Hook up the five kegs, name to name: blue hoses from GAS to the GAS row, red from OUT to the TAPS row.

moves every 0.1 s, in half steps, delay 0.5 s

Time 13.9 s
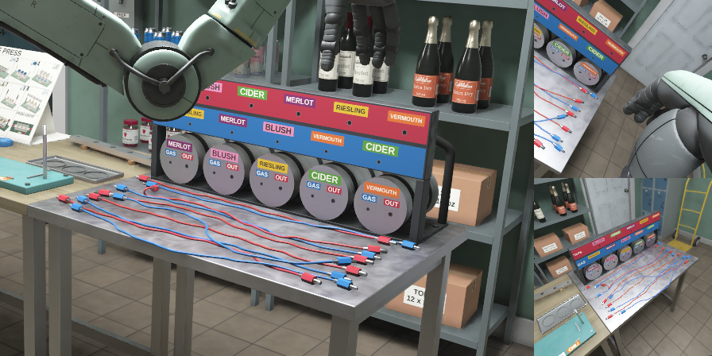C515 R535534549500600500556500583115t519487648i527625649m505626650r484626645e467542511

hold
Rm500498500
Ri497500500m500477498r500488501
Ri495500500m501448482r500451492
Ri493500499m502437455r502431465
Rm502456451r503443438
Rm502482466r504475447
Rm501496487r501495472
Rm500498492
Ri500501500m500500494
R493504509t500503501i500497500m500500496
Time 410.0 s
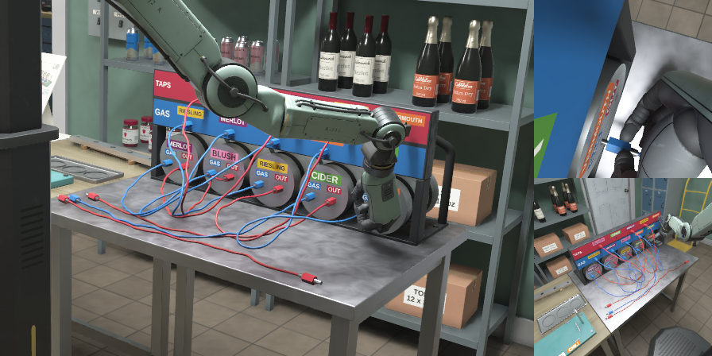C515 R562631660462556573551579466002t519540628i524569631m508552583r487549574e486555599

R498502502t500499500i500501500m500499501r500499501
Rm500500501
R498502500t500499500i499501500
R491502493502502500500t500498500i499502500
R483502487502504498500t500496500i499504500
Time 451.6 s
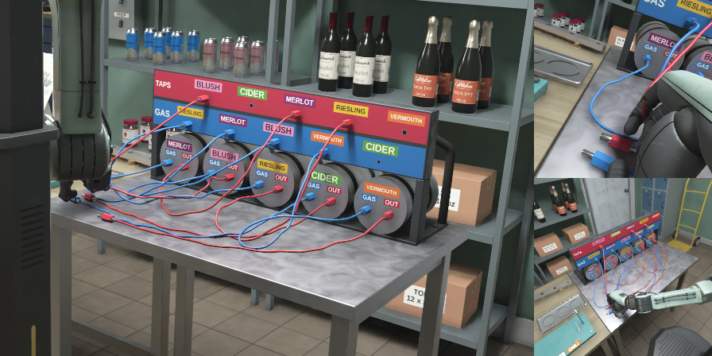C515 R401638690489592538566478572022t522526629i523582630m508552589r486548580e425582567

R518496505504504494500i499505500
Ri499504500
hold
R498502500i500502500m499500499
hold
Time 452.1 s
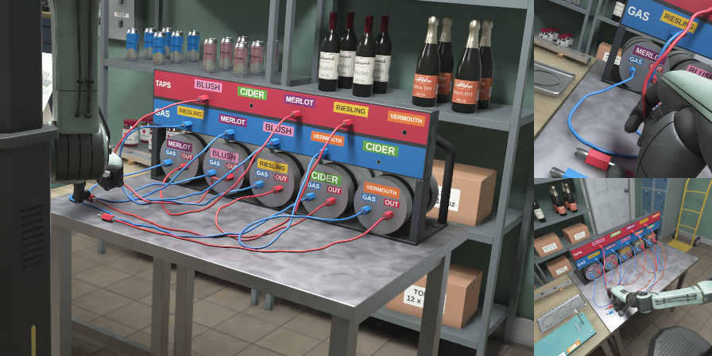C515 R410637693498589545565467568029t521522631i522587632m508553590r486548580e425582565

hold
Ri499501499m500499500
R502498500t499498503i498503502
R506490500502502496500t497496507i497506508m501499500
R510482501505504492500i497506509
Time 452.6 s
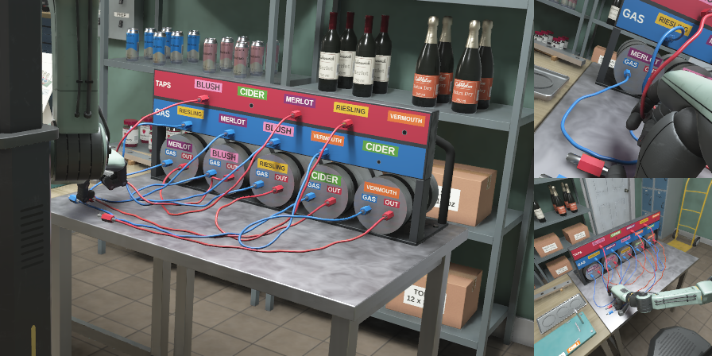C515 R411637693501589546565464567031t521522631i522591632m507553590r486548580e425582565

R514478503505504490500i498504507
R516476501505506488500m500501500
R514474501505506488500t500499501i499500501
R514474501505506488500t501499501i500499500
R514474503505506488500t501499501i500498499
R516474503505506488500i500498498
R516470501505506490500
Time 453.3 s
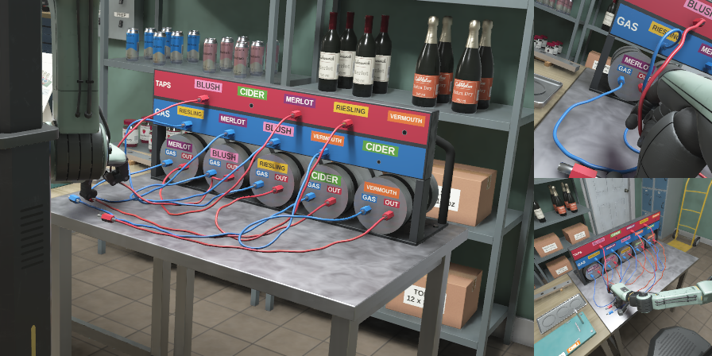C515 R413633694506587549565460565038t519518637i519599642m508552590r486548580e425582565

R516466501505508490500
R514460499503508492500i500500499
R512456499500506494500
R510456499498504496500i500500499
R510456499498504498500
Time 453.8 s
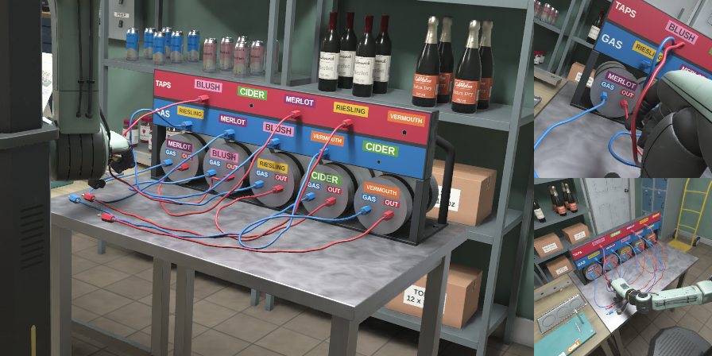C515 R418626694518583552563450559038t519517639i519596642m508553590r486548580e425582566

R510458499498506498500
R508464499
R502480500
Ri499501500
hold
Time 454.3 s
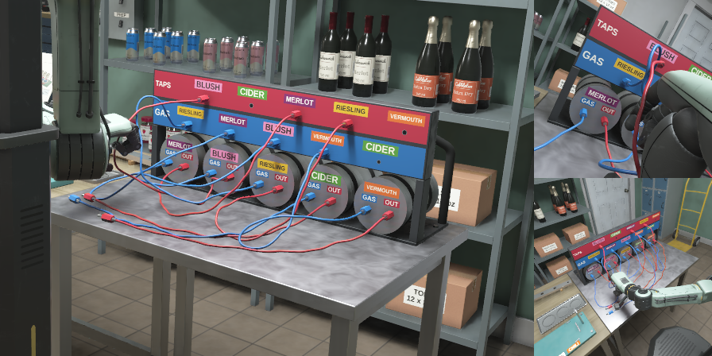C515 R422614694527581552563445554038t519517639i520595640m508553590r486548580e425582566

hold
hold
hold
R502498502
hold
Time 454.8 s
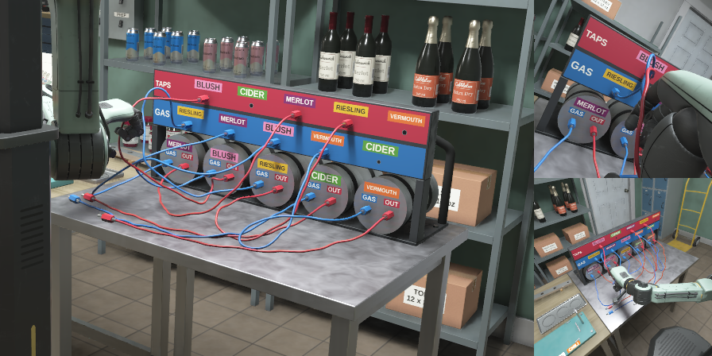C515 R424607694529581550564445553038t520517639i520595640m508553590r486548580e425582567

R500500502i499501500
hold
hold
R498492494496502506500
R495482488491502509500i500501500
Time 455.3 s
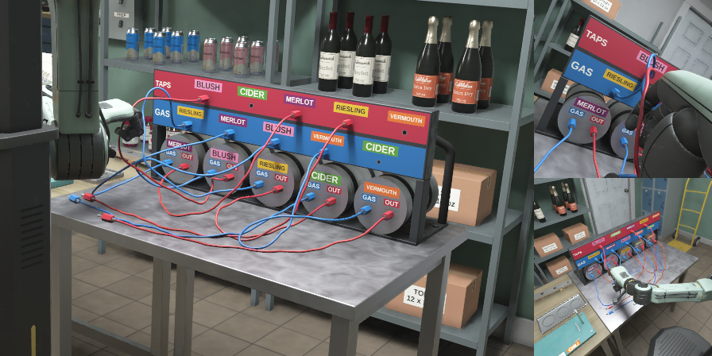C515 R424607694529581551564444553038t519517639i520595640m508553590r486548580e425582567

R491478483491500511500
R490476479489500513500
R492476479487500515500
R491474481489500515500
R491472483489500515500
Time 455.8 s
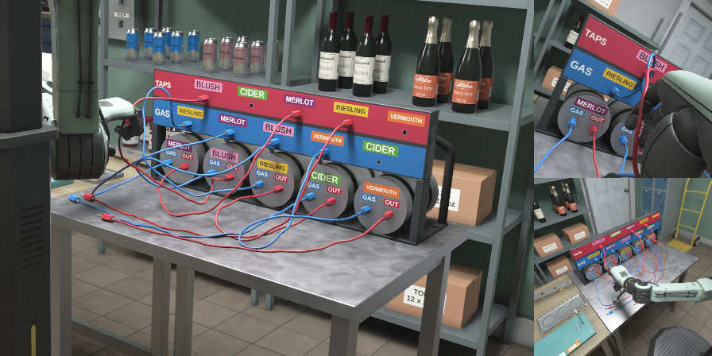C515 R423606693527583549566447554038t520517639i520596640m508553590r486548580e424582567

R493470485487500515500
R493468487487500515500i500499500
R493466489487500515500
R495462492487502515500
R495462492487502517500
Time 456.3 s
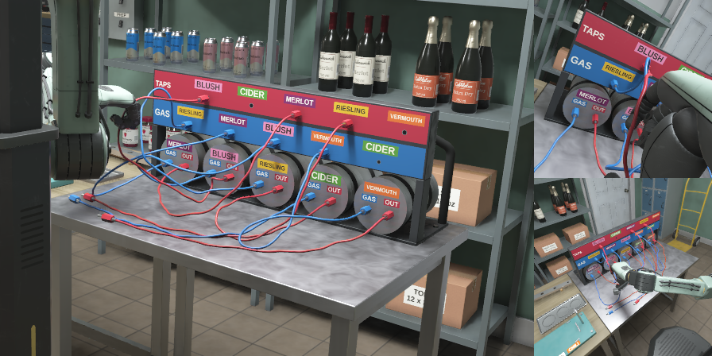C515 R420599687515590540572462558038t520517639i520596640m508553590r486548580e425582567

R495462492487500517500
R495462492487500515500
R494466494487500513500
R496472496489500511500
R498484498493500508500
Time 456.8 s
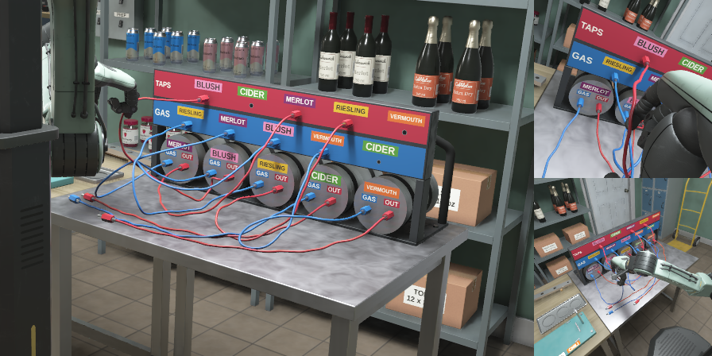C515 R418590684501596528577481561038t520517639i520596640m508553590r486548580e422582573

hold
hold
R498500498i500498500
hold
hold
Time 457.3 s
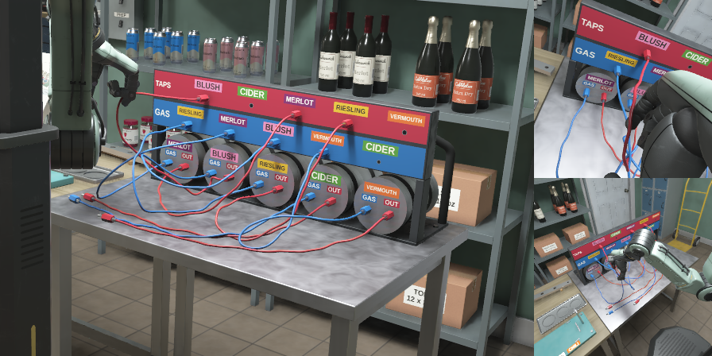C515 R416581682488598518578498562039t520517639i520597640m508553590r486548580e418582585

Ri500497499
hold
R498500496502500498500
R491502489504498494500i500498500
R483504485507496491500
R480506478509494489500
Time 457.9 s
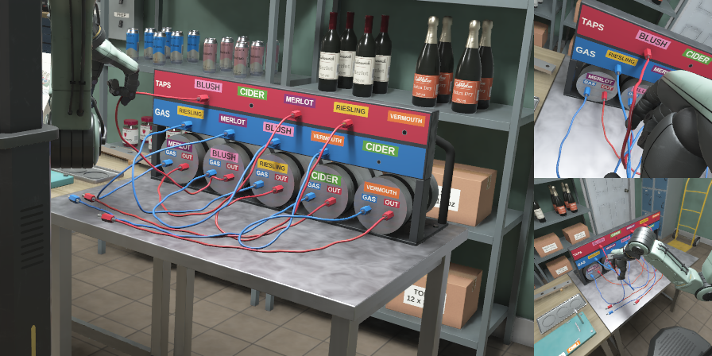C515 R416581681487598517578499562038t520517639i520597640m508553590r486548580e418582586

R478508474511492487500
R478508474511492487500i500499500
R478510476511492489500i500501501
R478510476511492489500
R478510476511492489500i500501500
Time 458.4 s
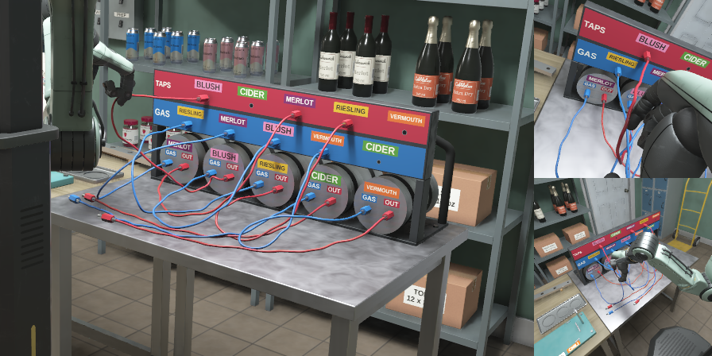C515 R414582679492598521577493564038t520517639i520596640m508553590r486548580e419582582

R476510474513492489500
R478508476511494489500
R481508480509494491500
R489508487506496494500
R494504494
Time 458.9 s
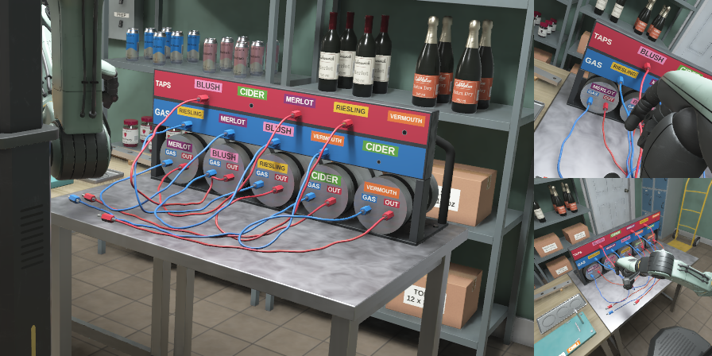C515 R408584673502595531570477568038t519517639i520595640m508553590r486548580e425582569

hold
hold
hold
R493512508498500502500t501503495i501498495
R487528515496498504500t502506490i502494491
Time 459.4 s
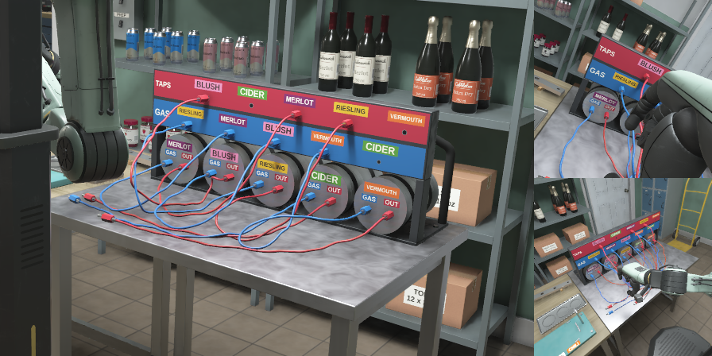C515 R403586668508592539564465568038t519517639i520595640m508553590r486548580e433580562

R478546522495498508500t502508491i502492492
R470558528493500509500t502509495i502491496
R467562532493500511500t501509499i501490499
R469564532493498511500i501495500
R476566526495496510500t500504500i500496500
R482566523495496508500t500500499
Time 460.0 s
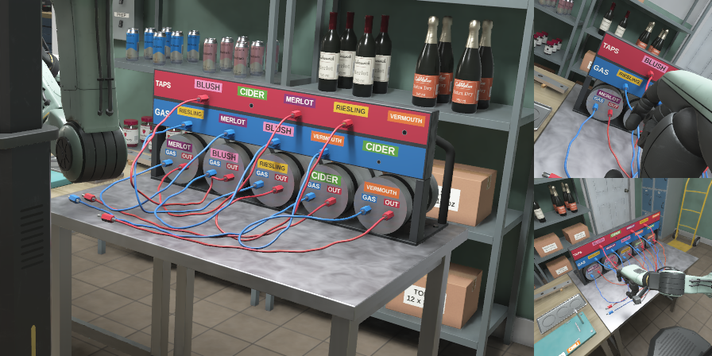C515 R402589669506592538564467569032t521520634i521592635m508553590r486548580e432581563

R488568519498494506500t500501500
R493568515500492504500
R499566512502492502500t500501499i500497499m500500499r500500499
R503564508502490500500t500500499i500499500m500499500r500501500
R506564506502490500500t500501500m500500501
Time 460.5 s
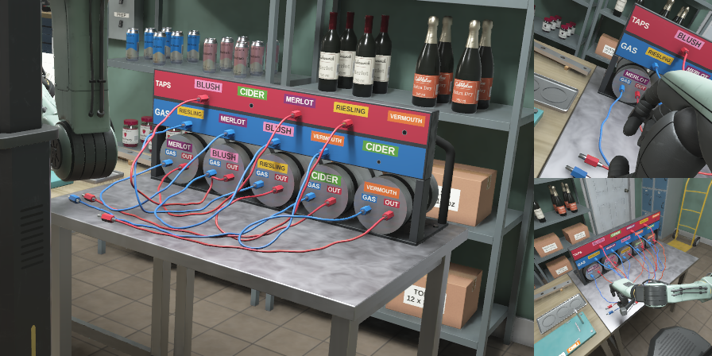C515 R393607677497595532566478572015t522532629i523580631m508553590r486548580e428582567

R506562506502490500500i500501500m500500501r500500501
R506552504502492500500
R506538502502494500500
R504520500502496500500
R500506500
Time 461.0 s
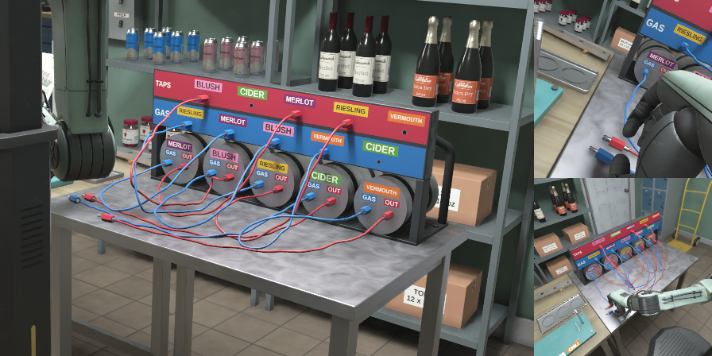C515 R392626681492595531561480576013t522533628i523577630m508552589r486548579e427582566

hold
hold
R509502513502506500500
R516506525502510502500
R516514527502512504500
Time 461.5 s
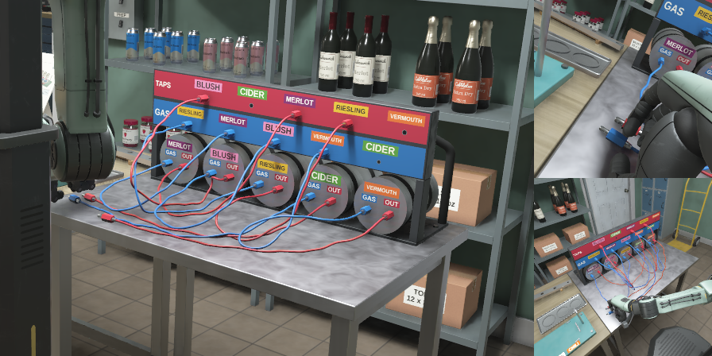C515 R393638683490594531556479580012t522534629i523578630m508552590r486548580e428581564

R512520523502510502500
R505520512500506502500
R500516500498502502500
R498508496496500504500
R494502496494500506500
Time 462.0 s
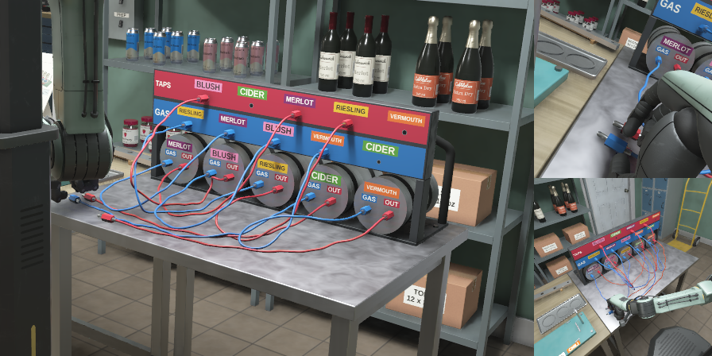C515 R395639686490594533560479577012t522534629i523578630m508552590r486548580e426582566

R494500496494500506500
R494500496494500506500
R494502496494500506500
R494502496494500506500
R494502494494500506500
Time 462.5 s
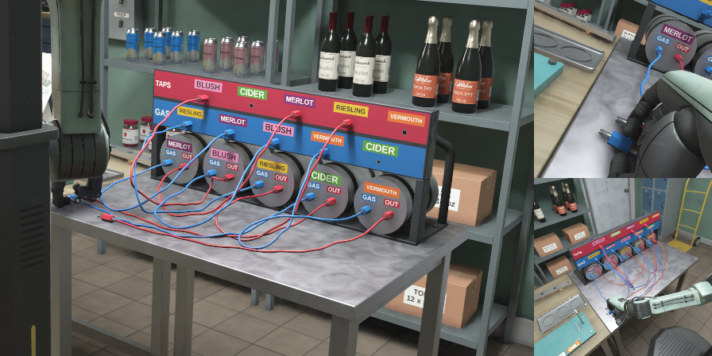C515 R395643688489594531564483575012t522534629i523578630m508552590r486548580e424582569

R492504495492500505500
R494504496491500507500
R494504496491500507500
R496506496494500506500
R500506500494500504500i499501501
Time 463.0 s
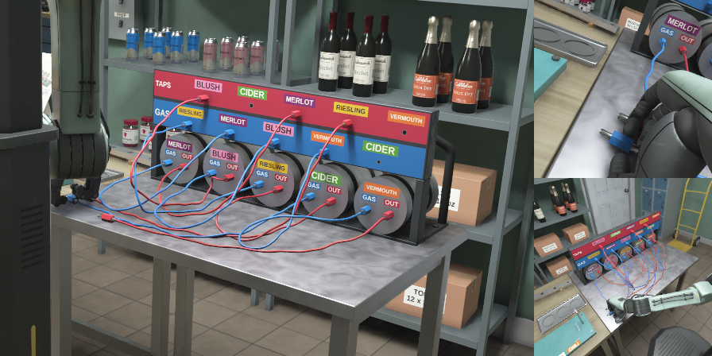C515 R394643686484595526565490576012t522534629i523579630m508552590r486548580e424582569

R500504502496500504500
R500502500
hold
Rt500502500
Rt500505500i500499500
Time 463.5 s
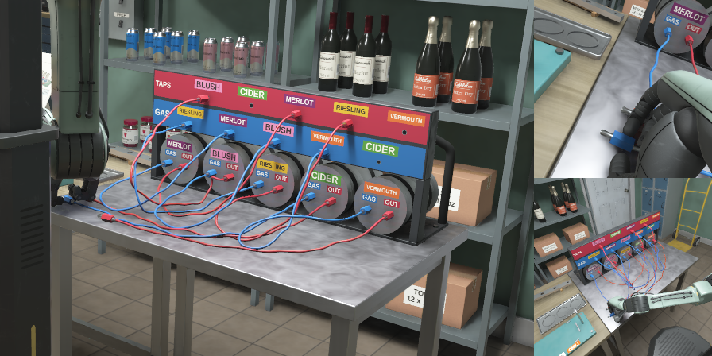C515 R392644685479596520565498576012t522534629i523578630m508552590r486548580e424582570

hold
hold
hold
Rt500501500
hold
